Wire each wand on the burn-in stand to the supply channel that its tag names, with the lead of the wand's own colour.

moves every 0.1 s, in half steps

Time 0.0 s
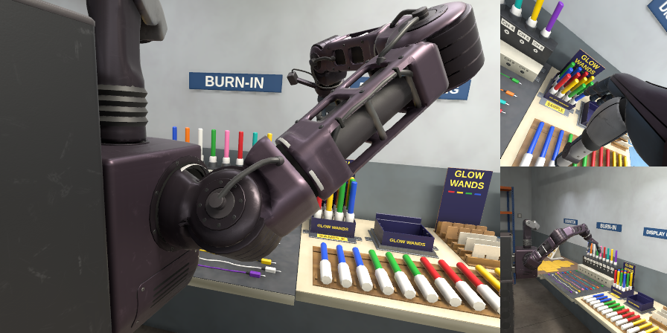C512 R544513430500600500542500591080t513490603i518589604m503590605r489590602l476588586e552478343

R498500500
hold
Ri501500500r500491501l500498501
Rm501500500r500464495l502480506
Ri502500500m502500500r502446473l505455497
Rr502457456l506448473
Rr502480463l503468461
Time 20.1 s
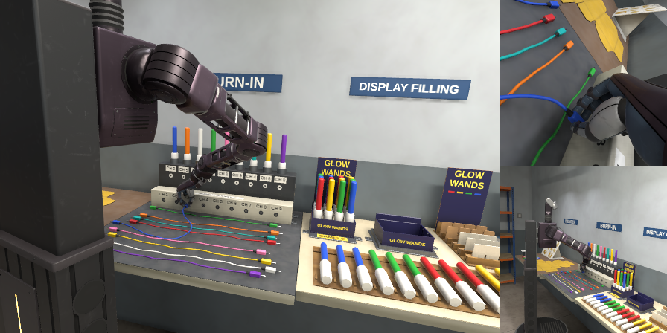C512 R440593510504598521402499522007t512529605i520548605m505549605r491536547l482535542e499520453

hold
hold
Rt502518493i498492497
Rt502520492i498490497m499491496
R499500503t503523490i498489496m499490495
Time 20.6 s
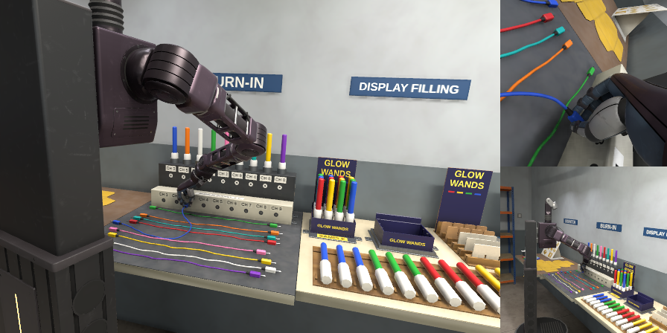C512 R440593510504598521402499522007t513529604i520549605m505549605r491536547l482535542e499520453

R501500509t503524490i498488495m499489495
R502500512
Rm500489495
hold
hold
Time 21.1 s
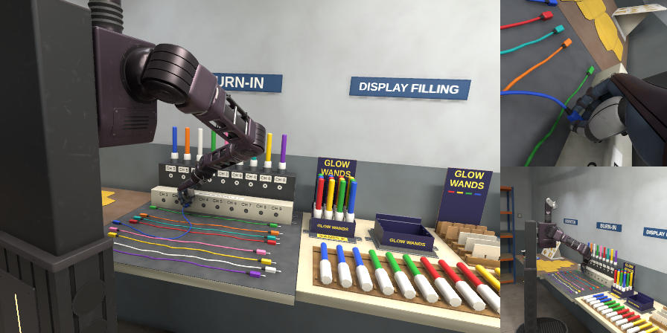C512 R440593511504598521402499521006t513529604i521549605m504549605r491536547l482535542e498520453

R499500503t500512496i498494498m500494498
R497500499t499500500i499500500m499500500
R497500499502500499500t500498500i500502500m499502500
R498500497t500496500i501504500m500504500
R498504488502500499500i501504500m500504500e506494499
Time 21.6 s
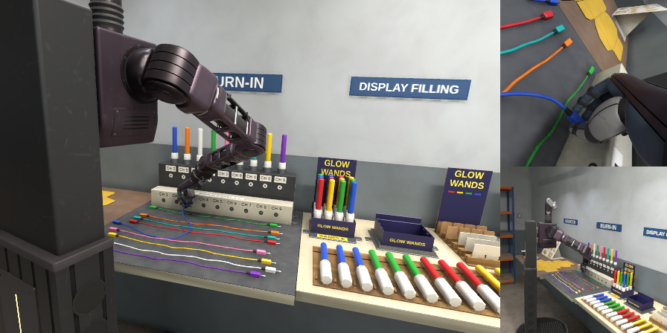C512 R440593511504597522402500522013t513526605i521552605m504552605r491536547l482535542e499520453

R496506481503500498500
R497504486i500502500m500501500r500500501l500499501
Ri499501500m501501500r500498505l500498504
Rr500499504l500499503
Rt500506500i499494500m502495500r500499507l501499506
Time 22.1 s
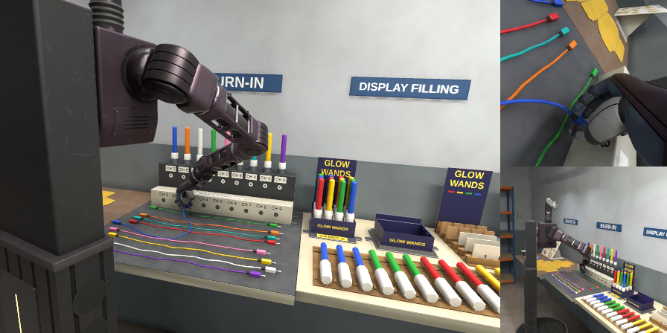C512 R440594508505597523402500522017t513525605i521554605m504554605r492534550l482533545e500519453

Rm501495500
Rt500506500i499494500m500495500
Rt500501500i499494500m500499500
Ri500494499
Rt502521492i498490496m499490495r500500499
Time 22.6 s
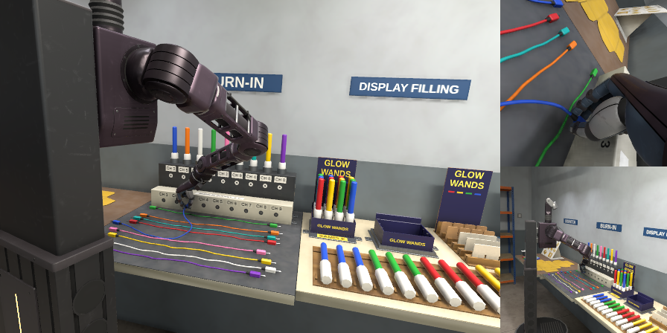C512 R440594508505597523402500521008t513527605i521546606m505550606r492534555l482533550e500519453

Rt505539478i496483491m499482490r500500497l500500498
Rt506539477i496484491m499482490
Rt506538477i496482490m500481489
Rt506538477i496480490r500500498l501500498
R499500503t507541472i496478488m500478487r500500498
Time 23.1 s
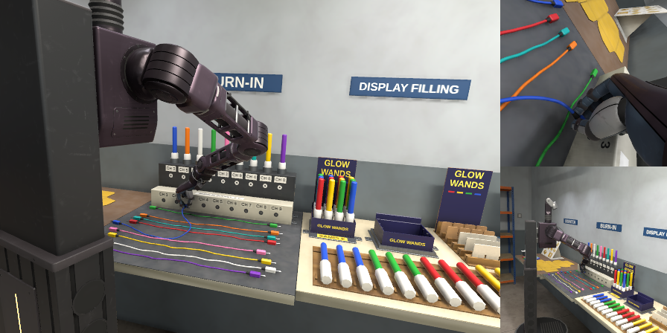C512 R440594508505597523402500521004t513531604i520547605m504549605r492534552l482533547e500519453

R504498507t507542471i495477488r500500498l501501498
R507496512t508544467i494476486m499476485r500500498l500500498
R510496517t509546463i493474485m499474483r500500498l500500498
R512498521r500501498l500500498
R514498524r500501498
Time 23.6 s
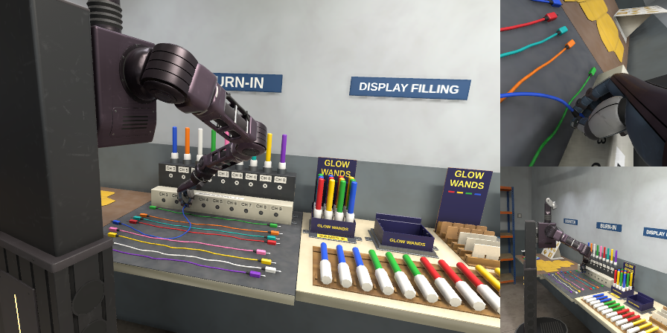C512 R441593510505597523402500521003t514533604i521547606m505550606r492534549l482533544e499519453

R518498527t507545464l500501499
hold
R514498520
hold
Ri492472484r500501499l500501499
R511498519t507544465l500501500
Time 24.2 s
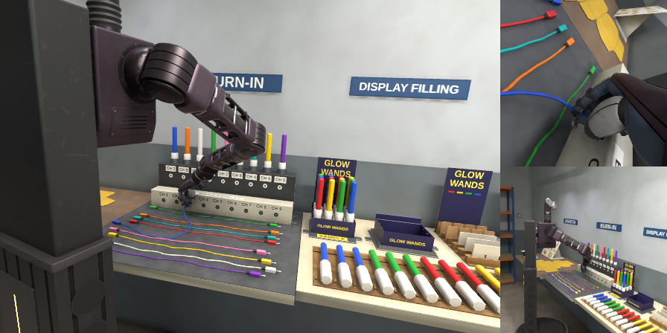C512 R441593511504597522402500520003t515534604i522548606m506551606r492535548l482535543e499520453

R506498510t504535477i494480489m498479488r500500501l500500501
R501500502t500511494i498495496m499492495r500499503l500499503
R500500500t498492500i499505499m499503499r500498507l501498505
R500496500t498489501i499507500m499504500r500499504l500499503
R500476496500504500500t499489501i499507500m500504500
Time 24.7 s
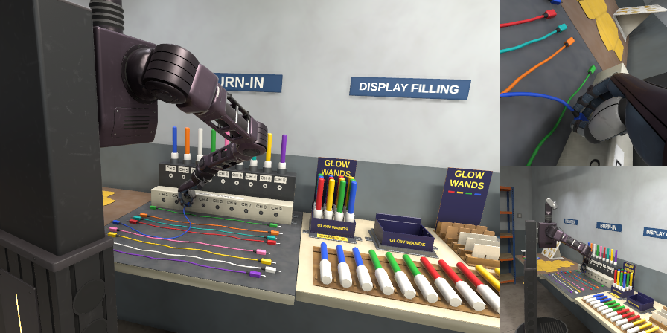C512 R441593511505597523402500521013t513528604i521553605m505554605r492534553l482533547e500519453

R499458487500508500500t499494501i498505500r500500502l500500501e526464501
R506452474500520500500t500499500i499501500e540464489
R517456465502532499500m500499500r500500503l501499503e546488464
R539472468503538501500i500498500m500499500l500500501
R560492477504538502500l500500501
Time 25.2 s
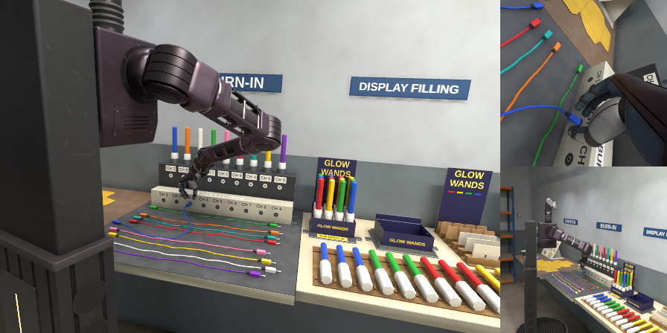C512 R446583504510597523409499541020t512523604i520556605m505556605r492534555l482533549e510515446

R572504482504538502500l500500501
R572508484504538502500
R573508483504538502500
R573508483504538502500
R575508482503538501500
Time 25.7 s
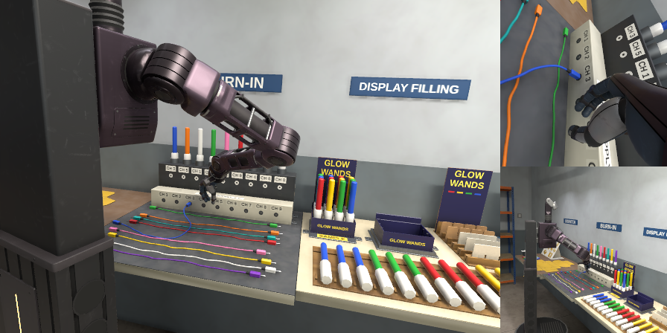C512 R464584500514597522426496567019t512523604i519555605m505555605r492534556l482533550e518521427

R573506483504538500500
R573506483505538501500
R575508482505538501500
R573508483504538502500
R572506484503538501500
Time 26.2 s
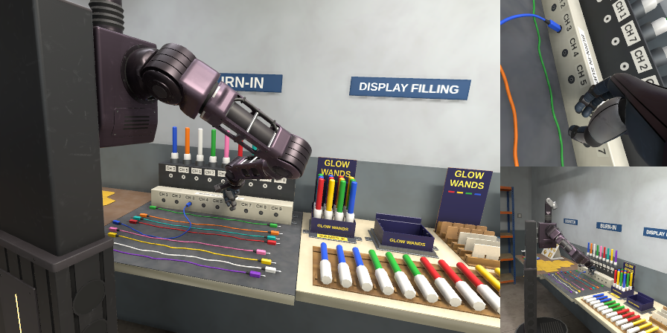C512 R487586495520596519458491590019t512523604i519555605m505555605r492534556l482533550e521525412

R573506483503538501500
R575508482505538501500e504500463
R573508483505538501500
R574506485504538500500
R574506485503538501500
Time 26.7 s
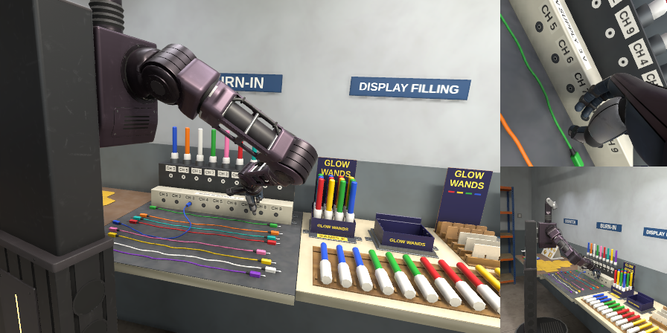C512 R507588490524596515491487599019t512523604i519555605m505555605r492534556l482533550e522525403

R573506483504538502500
R567506485504534502500
R559506487503530501500
R542502492502522499500
R523502496502512499500
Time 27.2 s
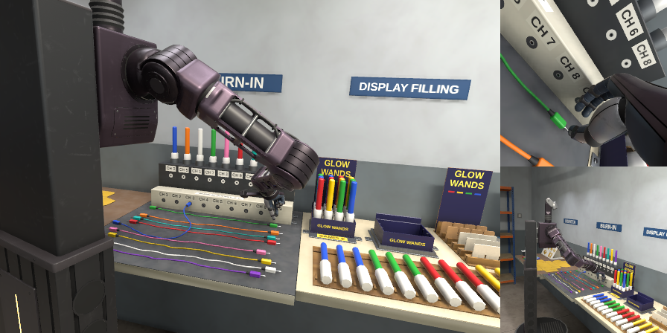C512 R523590487526596510519485597019t512523604i519555605m505555605r492534556l482533550e522526398

R509500499
R502498499500502500500
hold
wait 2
R498500501
hold
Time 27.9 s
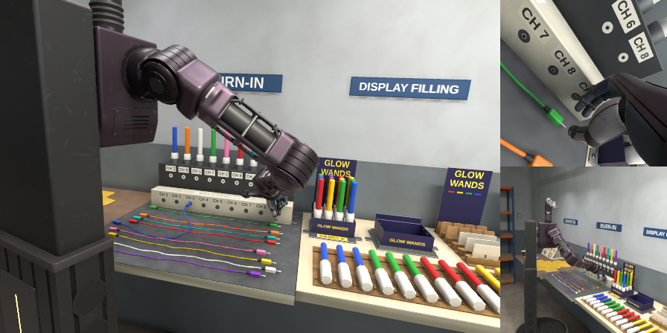C512 R526590486526596509523485596019t512523604i519555605m505555605r492534556l482533550e521526398

Re492514493
Re484526488
Re479528487
Re481524490
hold
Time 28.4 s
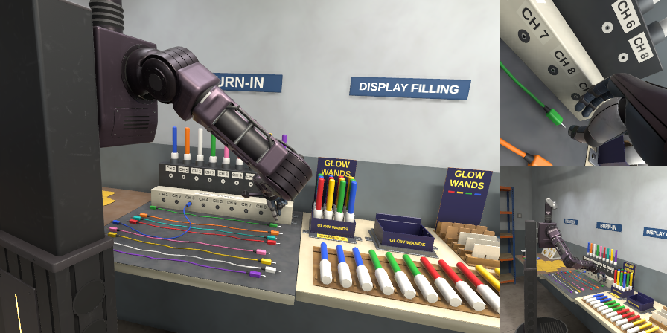C512 R526590486526596509523485596019t512523604i519555605m505555605r492534556l482533550e518531396

hold
hold
R498510504506498503500t500504500i500496500m500495500
R497520506511496507500
R495526507513494511500t500504500i500496500
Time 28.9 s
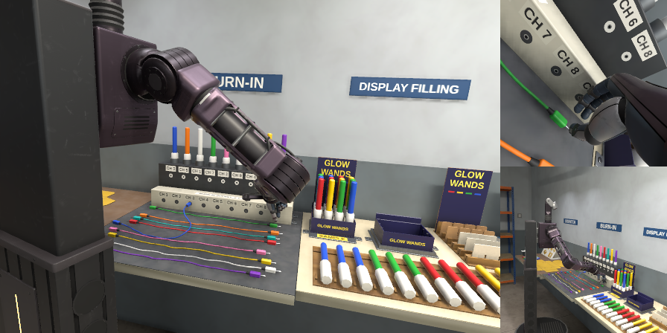C512 R525592487524596513522481596014t513526604i520552605m505552605r492534556l482533550e517533395

R495528507513496511500t500504499m500498499
R496528505508498507500t502519493i499491497m499491496r500500498l500500498
R497522502504498502500t501506498i500497499m500497499r500500499l500500499
R497512495503498501500t502515494i499492497m500492497r500500498l500500498
R497508486501500502500t499490503i501504501m501504502r500500501l500500501
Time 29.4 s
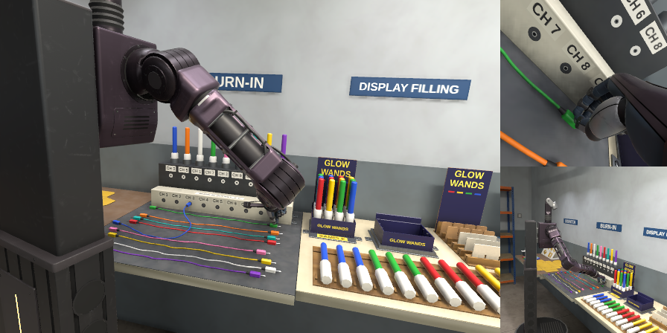C512 R525598488518596521520476595000t514538601i519547604m505545603r492534555l482533549e514536395

R496508484500500504500t499489504i501505502m500506502
R497506486500500507500t499487503i501506501m500509502
R498498492499502505500t500491502i500505501m500507501
R498486497497502502500i500503500
R501474502491504492500i500502500
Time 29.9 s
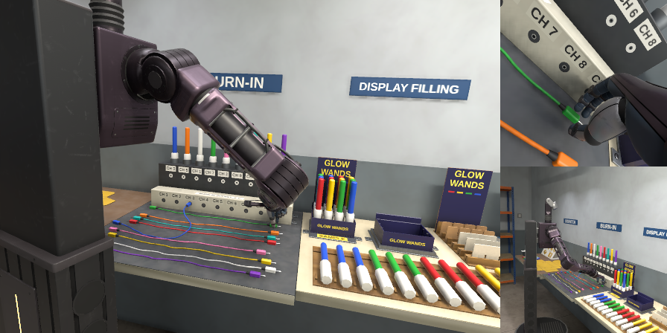C512 R524597486514597521522477595017t513524605i520554606m505554605r492534556l482533550e515534392

R503472505485506481500t500499500m500501500
R502476508485506481500
R501482506487504485500
hold
R498496501498502497500
